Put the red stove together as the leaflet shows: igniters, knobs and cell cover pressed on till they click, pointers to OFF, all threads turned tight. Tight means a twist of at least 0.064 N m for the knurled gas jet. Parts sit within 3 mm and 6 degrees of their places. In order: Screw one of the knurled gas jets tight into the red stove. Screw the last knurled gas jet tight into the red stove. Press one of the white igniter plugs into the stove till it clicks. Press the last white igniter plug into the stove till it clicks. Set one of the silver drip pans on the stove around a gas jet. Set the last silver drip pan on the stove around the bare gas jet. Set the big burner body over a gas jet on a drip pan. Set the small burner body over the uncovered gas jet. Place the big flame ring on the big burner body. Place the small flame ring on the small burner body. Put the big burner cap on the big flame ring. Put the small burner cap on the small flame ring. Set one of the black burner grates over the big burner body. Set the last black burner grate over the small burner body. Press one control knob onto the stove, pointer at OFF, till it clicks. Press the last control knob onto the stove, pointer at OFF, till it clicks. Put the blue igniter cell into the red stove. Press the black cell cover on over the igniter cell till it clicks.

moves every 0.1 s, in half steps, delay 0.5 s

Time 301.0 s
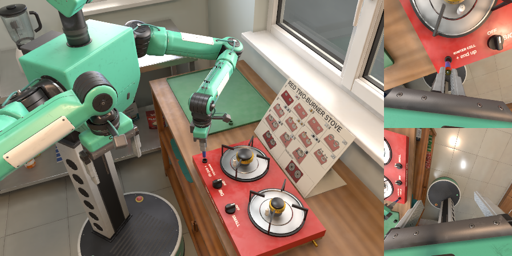C540 R449645388501600501427501432110e371618345 L501729486500600500476500403012e532670574

L497510501
hold
L499498502
hold
L499500502
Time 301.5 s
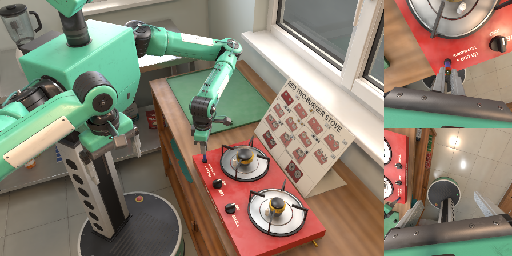C540 R449645388501600501427501432110e371618345 L501734486500600498476498403012e531672575

L499510502
L499522502
L499530502e498508495
L499532502
L499528502
L497522501
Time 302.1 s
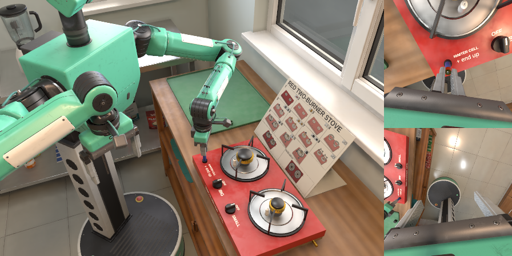C540 R449645388501600501427501432110e371618345 L501735486500600498476498403012e531673575

L497512501
hold
L498500504
hold
L499498502500500500510
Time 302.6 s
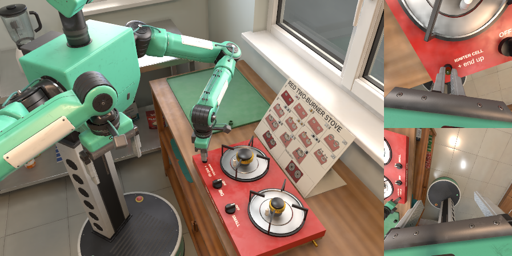C540 R449645388501600501427501432110e371618345 L501743486500600498476498403012e530675575

hold
hold
hold
L499496502
L499474502
